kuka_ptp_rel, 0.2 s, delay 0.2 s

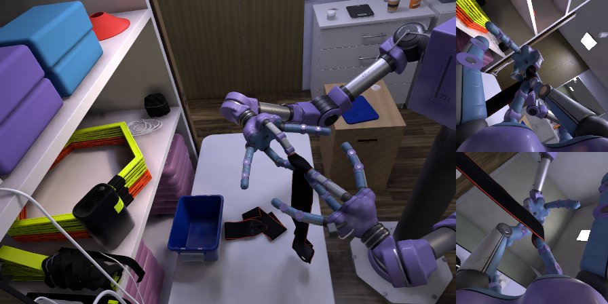R joints 52 15 69 140 -123 -14, 700 -132 527, 0 99 -14, 4 14 99, 14, tips 0 -16 179, 146 0 158, 0 17 179, -145 0 158. L joints 46 -5 71 125 -101 161, 699 -55 536, 0 -99 17, 24 17 96, 0, tips 0 5 181, 115 0 177, 4 -13 182, -115 0 177. Camera 1078 303 1140, -30 -66 -69, -83 54 -15

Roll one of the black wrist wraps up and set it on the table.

R: GRIP(13.9)
